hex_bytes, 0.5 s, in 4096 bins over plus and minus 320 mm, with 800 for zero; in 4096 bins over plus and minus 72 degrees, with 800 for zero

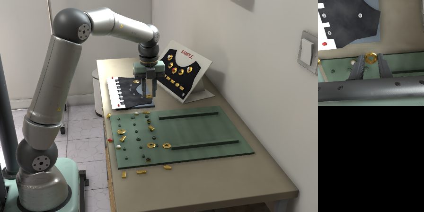R -36 598 1274, 0 100 0, 98 0 19, 26. Camera 671, 0 45 89, 100 0 0

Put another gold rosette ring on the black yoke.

B44754808800800800FFA
